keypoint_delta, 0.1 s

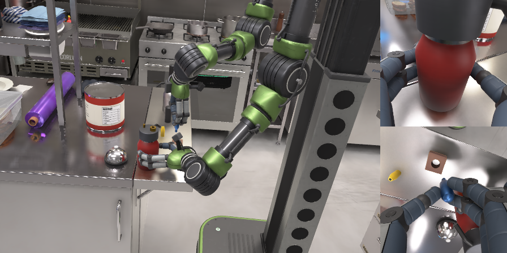R 3 531 1016, 1 100 -1, 42 -1 -91, 6, tips 0 -11 144, 12 13 146, -12 11 145. L -74 595 916, -86 17 49, 49 0 87, 57, tips 0 38 145, 12 -36 146, -12 -36 146. Base. Camera 652, 4 48 88, 100 -9 0

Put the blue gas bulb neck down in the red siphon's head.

R478450456503499493502499505t500505498i500494498m500496499 L500500500492500486507500512t500474494i500521496m500522496 B500500500
